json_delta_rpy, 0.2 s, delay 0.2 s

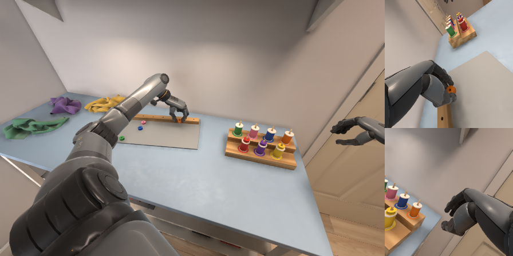R 758 -81 179, 23 44 -87, 71 53 46, 23, tips 17 27 123, 25 66 125, 6 66 125, -14 67 121. L 560 534 65, 2 -2 -100, -71 71 -3, 19, tips 17 -27 124, 25 -62 125, 6 -63 125, -13 -41 61. Base. Head 41 40. Camera 115 56 548, 58 50 -64, 66 -75 0

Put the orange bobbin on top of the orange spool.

{"right": {"grip": 0.24}, "left": {"position": {"x": 5.6, "y": -13.3, "z": 21.4}, "grip": 0.04}}
